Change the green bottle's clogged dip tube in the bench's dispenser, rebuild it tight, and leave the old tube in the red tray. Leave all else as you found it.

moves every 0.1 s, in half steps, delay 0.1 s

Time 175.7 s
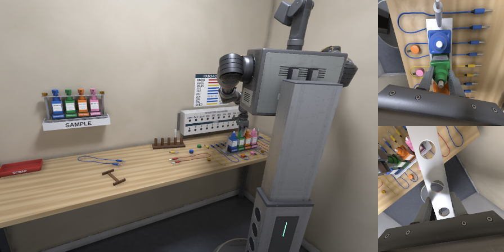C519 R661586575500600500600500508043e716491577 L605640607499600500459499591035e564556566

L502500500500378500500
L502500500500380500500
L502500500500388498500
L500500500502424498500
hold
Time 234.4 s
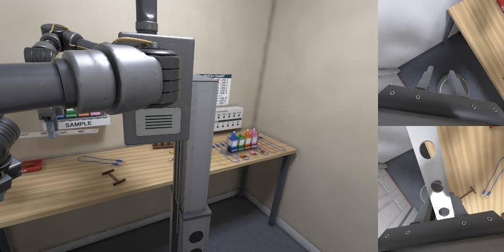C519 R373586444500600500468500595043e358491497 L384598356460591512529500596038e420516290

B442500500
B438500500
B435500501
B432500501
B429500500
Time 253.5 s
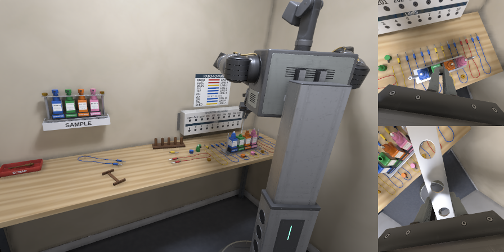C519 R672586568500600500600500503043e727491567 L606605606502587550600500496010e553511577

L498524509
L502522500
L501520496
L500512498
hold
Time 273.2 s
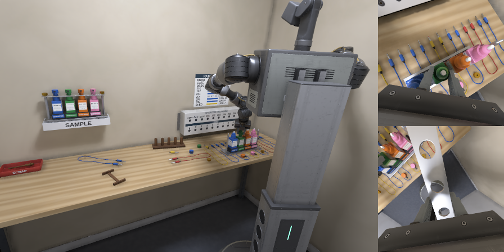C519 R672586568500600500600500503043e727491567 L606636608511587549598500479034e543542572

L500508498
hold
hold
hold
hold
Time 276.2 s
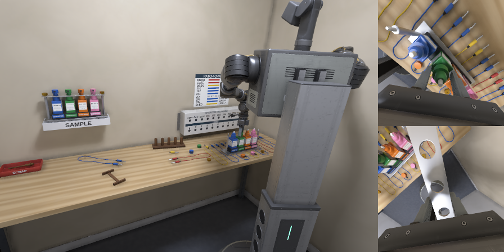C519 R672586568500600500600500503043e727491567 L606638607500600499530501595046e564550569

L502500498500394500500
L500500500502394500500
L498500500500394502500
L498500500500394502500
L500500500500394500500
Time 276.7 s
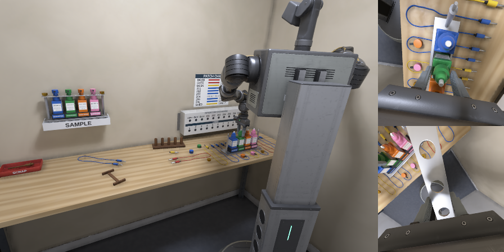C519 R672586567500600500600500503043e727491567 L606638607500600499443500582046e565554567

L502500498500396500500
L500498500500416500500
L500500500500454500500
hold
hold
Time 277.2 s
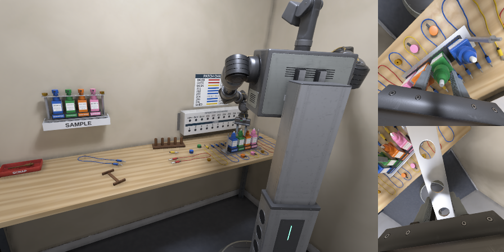C519 R672586567500600500600500503043e727491567 L606638607500600499408500539046e565556566

hold
L500498500500500500460
L500498500500500500460
L500500498500500500460
L500500498500500500490
L500500498500524500490
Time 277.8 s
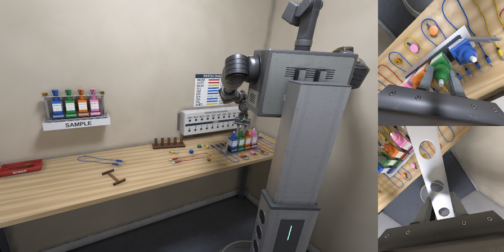C519 R672586567500600500600500503043e727491567 L606638607500600499408500539034e565556566

L500500500500568500490
L500500500500606500500e498480509
L500500500500620500500
L500500500500622500500
L500500500502620500500
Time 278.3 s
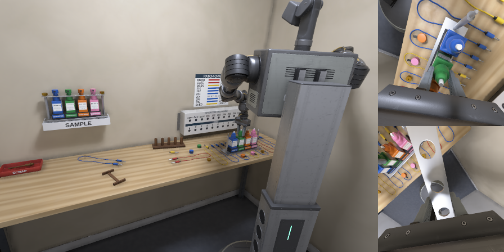C519 R672586567500600500600500503043e727491567 L606638607500600499455501589034e565552568

L500500500502622500500
L500500502500622500500
L500500502500622500500
L500500502500622500500
L500500502502622500500
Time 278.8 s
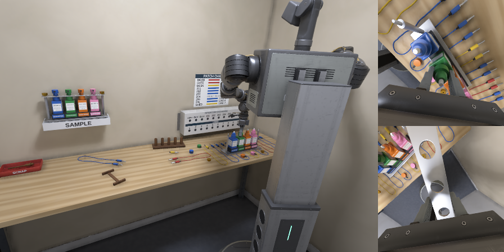C519 R672586567500600500600500503043e727491567 L606638607499600499554501584034e565548570

L500500502502622498500
L500500502502622498500
L500500502502622498500
L502500502502622500500e502470510
L502500502502622500500
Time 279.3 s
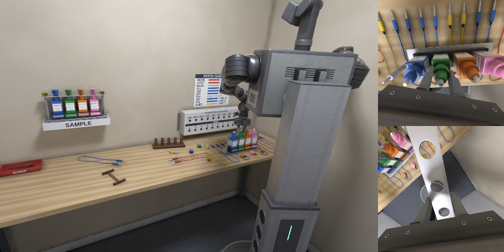C519 R672586567500600500600500503043e727491567 L605638607500600500600500496034e565542572

L502500502500622500500
L502500502500620498500
L500500502500622498500
L500502502500622498500
L500502502500622498500
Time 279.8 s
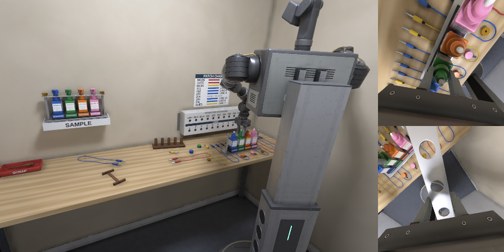C519 R672586567500600500600500503043e727491567 L605639607500600500548500412034e567535573

L502500500502622498500
L502500500500622498500e500488502
L502500502500620500500
L500500502500596500500
L500500500502552500500
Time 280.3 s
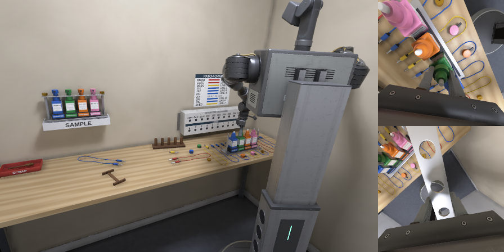C519 R672586567500600500600500503043e727491567 L606639607500600499450499414034e570531574

L500500500502518500500
hold
hold
L500500500500498500512
hold
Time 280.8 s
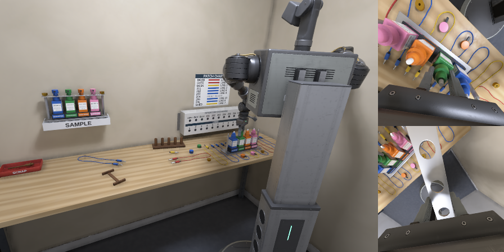C519 R672586567500600500600500503043e727491567 L606639607500600500438500422034e570530574

L500500500
hold
L500500500500494500500
L500500500500456500500
L500500500502412500500
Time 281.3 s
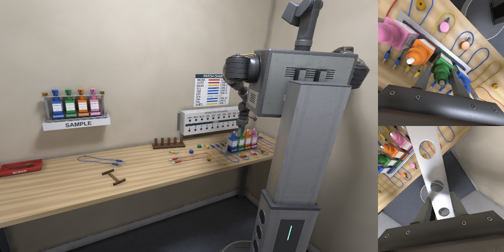C519 R672586567500600500600500503043e727491567 L606639607500600500447500416046e570531574

L498500500502386500500
L498500498500382500500
L498500500500380500500
L500500498500382500500
L500500498500382500500
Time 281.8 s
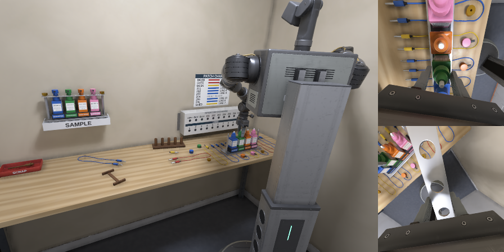C519 R672586567500600500600500503043e727491567 L606639607500600500541500409046e566538573

L500500498500380500500
L500500500500382500500
L500500500500382500500
L500500500500380500500
L500500498500380502500
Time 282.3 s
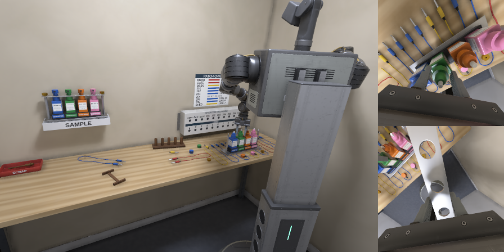C519 R672586567500600500600500503043e727491567 L606639607500600500599500488046e564544571

L500500500500382502500
L500500498500382500500
L500500500502380500500
L500500498500382500500
L500500500500382500500
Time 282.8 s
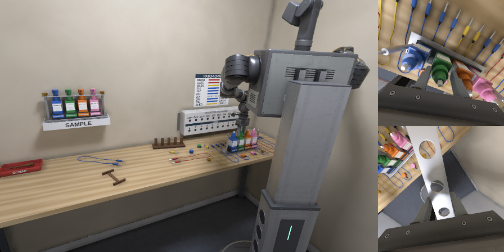C519 R672586567500600500600500503043e727491567 L606639607500600500563500578046e564550569

L500500500500380500500
L500500500500382500500
L500500498500380500500
L500500498500382500500
L500500500500380500500
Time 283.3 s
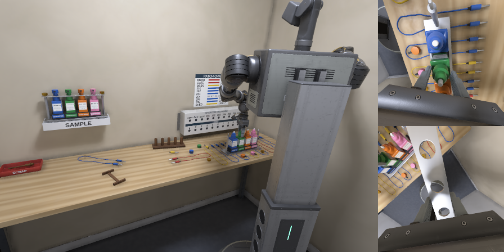C519 R672586567500600500600500503043e727491567 L606639607500600500466500594046e564554567

L500500500500382500500
L500500500500388500500
L500500498500424500500
hold
hold
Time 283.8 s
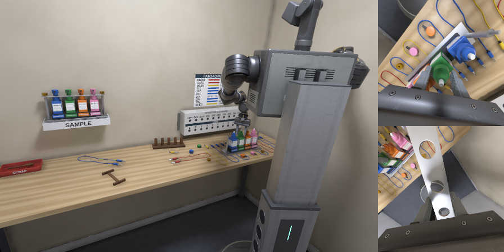C519 R672586567500600500600500503043e727491567 L606639607500600500412500547046e564557565

L500500500
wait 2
L500498500500500500460
L500498500500500500460
L500500500500500500460
hold
L500500498500500500490
L500500498500500500490
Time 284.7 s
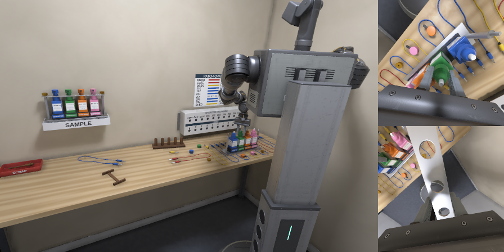C519 R672586567500600500600500503043e727491567 L606639607500600500412500547034e564557565

L500500500500524500490
L500500500500568500500
L500500500500604500500
L500500498500618500500
L500500500500618500500
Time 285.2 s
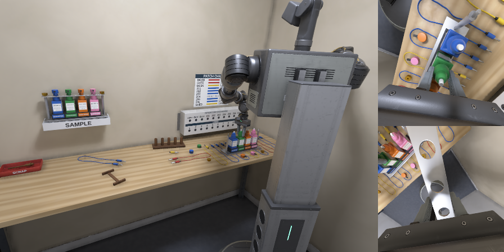C519 R672586567500600500600500503043e727491567 L606639607500600500453500588034e564555567

L500500500500618500500
L498500500500620500500
L498500500500620500500
L498500502502620500500
L498500502502620500500
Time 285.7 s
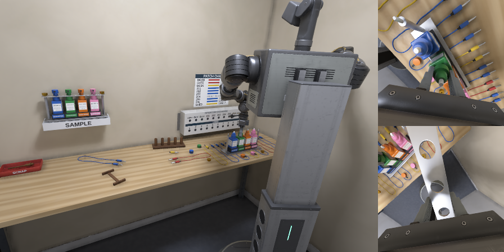C519 R672586567500600500600500503043e727491567 L606639607500600499550501587034e564551568

L500502502502620500500
L500502502502620500500
L500502502502620500500
L501502504502620500500
L501502504502620500500
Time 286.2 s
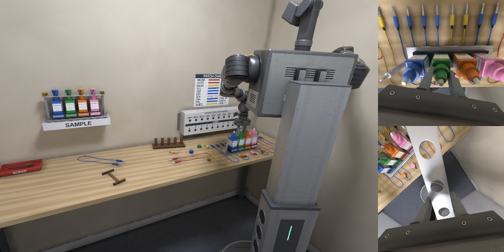C519 R672586567500600500600500503043e727491567 L605639607500600500600500503034e564546570

L503502504502620500500
L502502502500618500500
L502502502500620500500
L502502502500620498500
L502502502500620498500
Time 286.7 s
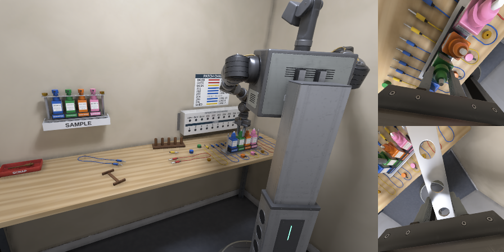C519 R672586567500600500600500503043e727491567 L605639607499600500555500416034e566541572

L502502502500618498500e509466506
L502502500500620498500
L500502500502620500500
L502502500502618500500
L500502500500594500500
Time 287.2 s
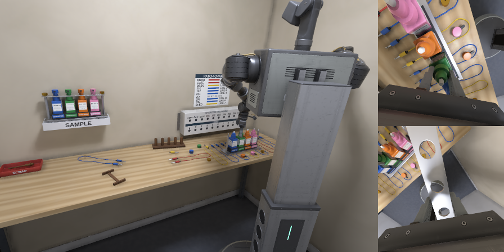C519 R672586567500600500600500503043e727491567 L606639607500600500457500410034e568533574

L500502502500552500500
hold
hold
hold
L500500500502498500512
hold
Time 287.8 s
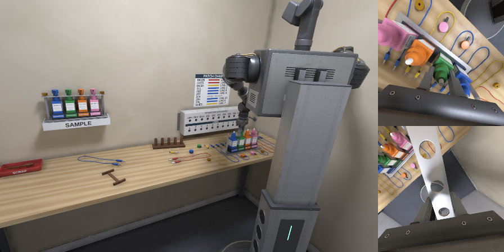C519 R672586567500600500600500503043e727491567 L606639607500600500438500422034e569531574

hold
hold
L500500500500476500500
L500500500500432500500
L500500500500396500500
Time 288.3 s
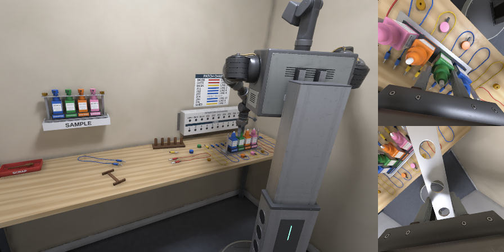C519 R672586567500600500600500503043e727491567 L606639607500600500446500416046e568532574

L500500500500382500500
L498500500500382500500
L500500498500380500500
L500500498500380500500
L500500500500380500500
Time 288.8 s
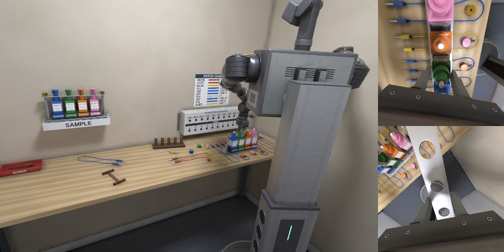C519 R672586567500600500600500503043e727491567 L606639607500600500541500409046e566539572

L500500500500382500500
L500500500500382500500
L500500500500382500500
L500500498500380500500
L500500498500380500500
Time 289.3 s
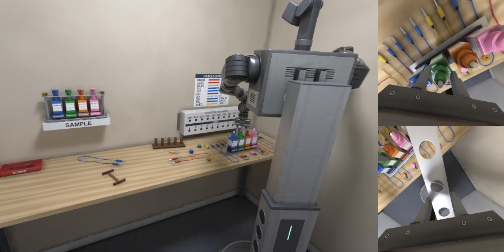C519 R672586567500600500600500503043e727491567 L606639607500600500599500487046e564546570

L500500498500380502500
L500500500500382502500
L500500500500382500500
L500500500500380500500
L500500500500382500500
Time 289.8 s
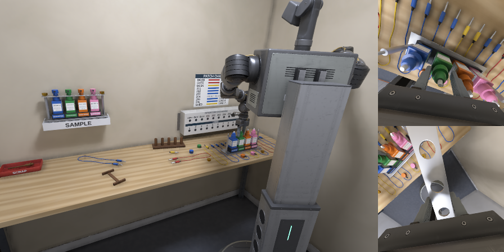C519 R672586567500600500600500503043e727491567 L606639607500600500563500578046e565551568

L500500500500380500500
L500500498500380500500
L500500498500380500500
L500500498500380500500
L500500500500382500500
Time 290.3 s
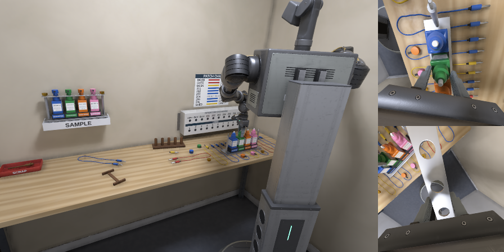C519 R672586567500600500600500503043e727491567 L606639607500600500466501594046e565555566

L500500500500382500500
L500500500500406500500
L500498500500448500500
hold
hold
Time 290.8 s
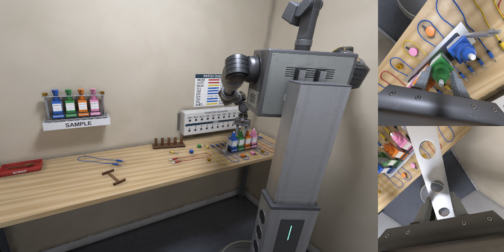C519 R672586567500600500600500503043e727491567 L606639607500600499412501547046e565558565

hold
L500500500500500500460
L500500500500500500460
L500500500500500500460
L500500498500500500490
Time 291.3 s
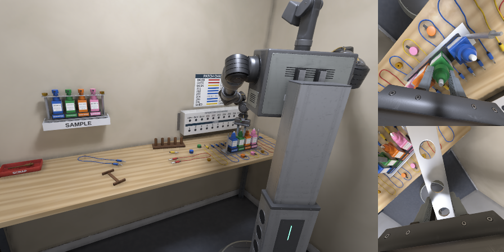C519 R672586567500600500600500503043e727491567 L606639607500600499412501547035e565558565

L500500498500524500490
L500500500500568500490
L500500500500604500500
L500500500500618500500
L500500500502618500500
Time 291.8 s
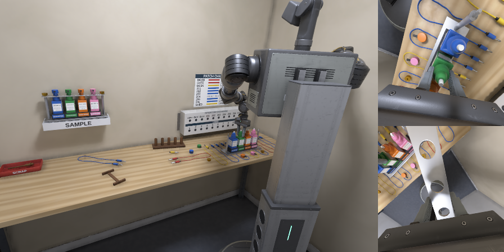C519 R672586567500600500600500503043e727491567 L606639607500600499453501588035e565555566

L500500500502618500500
L500500500502618500500
L500500502502620500500
L500500502502620500500
L500500502502620500500
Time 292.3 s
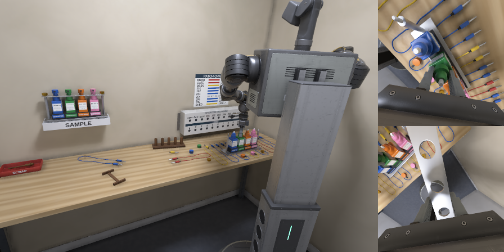C519 R672586567500600500600500503043e727491567 L606640607500600499550501587035e565552568

L500500502502620500500
L500500502502620500500
L501500504502620500500
L501500504500620498500
L501500504500618498500
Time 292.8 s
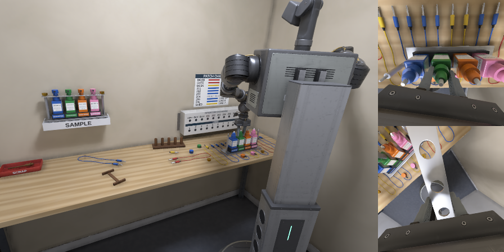C519 R672586567500600500600500503043e727491567 L605640607499600499600501502035e565547570

L502500502502618498500e498472513
L502502502502620500500
L502502502502622500500
L502502502500620498500
L502500502500618498500
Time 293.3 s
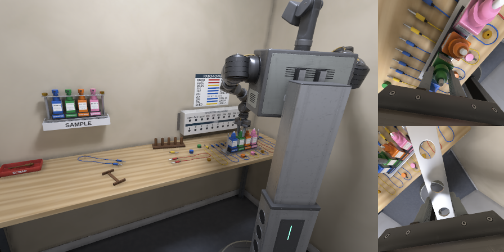C519 R672586567500600500600500503043e727491567 L605640607499600500555500416035e566540572

L502500502500618498500
L502500500500620498500
L502500500500620498500
L502500500500620498500
L502500500500596500500
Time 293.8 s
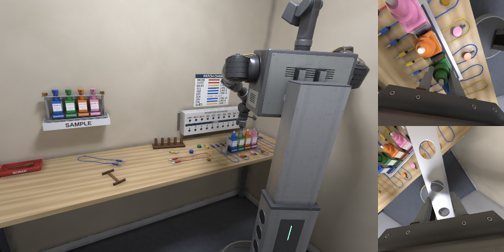C519 R672586567500600500600500503043e727491567 L606640607500600500458500409035e569533574

L500500500500552500500
hold
hold
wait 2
L500500500502500500511
hold
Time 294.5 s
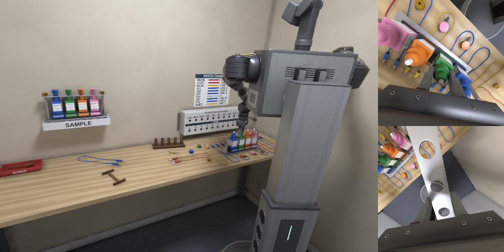C519 R672586567500600500600500503043e727491567 L606640607500600500438500421035e570532574

hold
hold
L500500500500492500500
L500500498500452500500
L500500498500406500500
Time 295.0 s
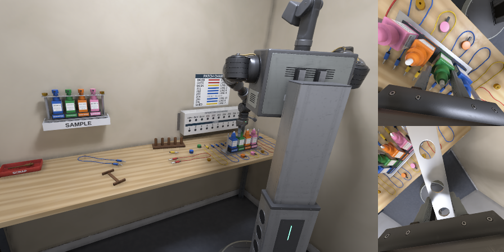C519 R672586567500600500600500503043e727491567 L606640607500600500442500419046e569533574

L500500500500378500500
L498500500500372500500
L498500500500372500500
L500500500502370500500
L500500500502370500500
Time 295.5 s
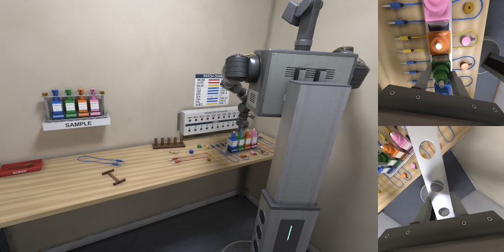C519 R672586567500600500600500503043e727491567 L606640607500600500539500408046e566540572

L500500498500372500500
L500500498500372500500
L500500500500372500500
L500500500500372500500
L500500500500372500500
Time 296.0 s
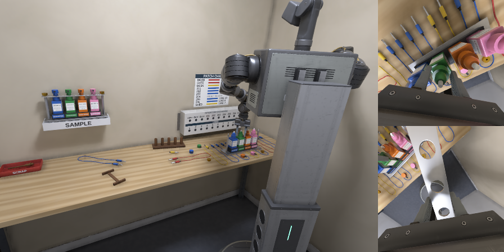C519 R672586567500600500600500503043e727491567 L606640607500600500600500493046e565547570

L500500500500370500500
L500500498500372500500
L500500500500372500500
L500500498500372500500
L500500500500372500500
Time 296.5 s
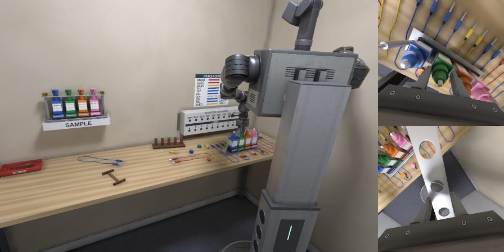C519 R672586567500600500600500503043e727491567 L605640607500600500552500586046e564552568

L500500498500370500500
L500500500500372500500
L500500498500370500500
L502498500500372500500
L500500500500370500500
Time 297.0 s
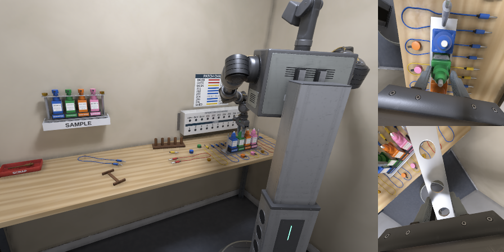C519 R672586567500600500600500503043e727491567 L606640607500600500447500585046e564557566

L500500500500372500500
L500500498500378500500
L502498500500420500500
L500500500500466500500
hold
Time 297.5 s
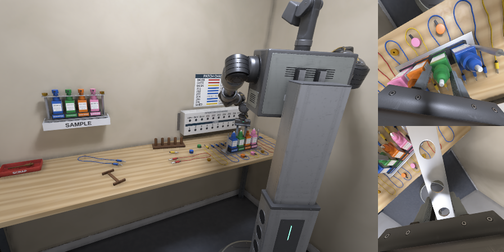C519 R672586567500600500600500503043e727491567 L606640607500600500401500512046e565560564

hold
hold
L500500498500500500460
L500500498500500500460
L500500500500500500460
L500498500500500500464
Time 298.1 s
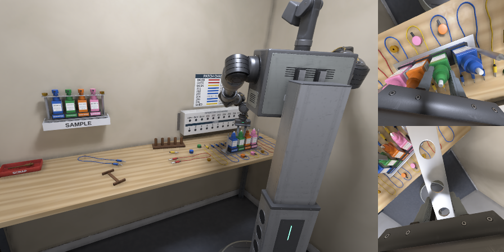C519 R672586567500600500600500503043e727491567 L606640607500600500401500511035e565560564

hold
hold
L500500500500526500500
L500500500500572500500
L500500500500608500500
L500500500500624500500
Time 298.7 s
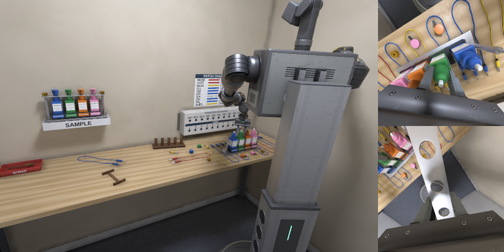C519 R672586567500600500600500503043e727491567 L606640607500600500408500539035e565558565

L500498500500626500500
L500498500500626500500
L500498500500626500500
L500500502500626500500
L500500502502626500500
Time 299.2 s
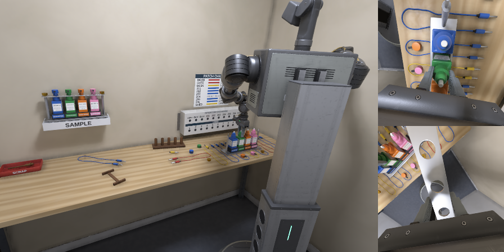C519 R672586567500600500600500503043e727491567 L606640607500600499490501599035e566554567

L500498502502624500500
L500498502502626500500
L500498502502626500500e497476513
L500500502502626498500
L500500500502626498500
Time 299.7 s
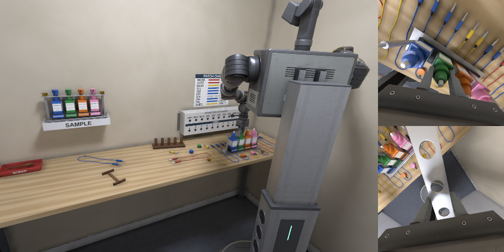C519 R672586567500600500600500503043e727491567 L605640607499600500582501557035e565549569

L502500500500626500500
L502500502500626500500
L502498502500624498500
L500498502500626498500
L502498500502620498500
